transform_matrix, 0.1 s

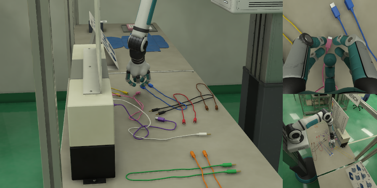R 524 17 63, -7 -46 -88, -47 80 -38, 28, tips 0 -25 147, 23 -8 147, 12 16 147, 13 -17 93, -20 -6 146. Base. Camera 747 1906 716, -12 -93 -35, -99 12 0
matrix: -0.880 -0.470 -0.074 0.524 -0.388 0.797 -0.462 0.017 0.276 -0.378 -0.884 0.063; gripper: 0.028; thumb: 0.000 -0.025 0.147; index: 0.023 -0.008 0.147; middle: 0.012 0.016 0.147; ring: 0.013 -0.017 0.093; little: -0.020 -0.006 0.146
base: 0.000 0.000 0.000

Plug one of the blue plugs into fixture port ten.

matrix: -0.812 -0.583 -0.006 0.539 -0.513 0.719 -0.469 0.022 0.278 -0.378 -0.883 0.071; middle: 0.012 0.015 0.147; ring: 0.013 -0.017 0.094; little: -0.019 -0.006 0.146
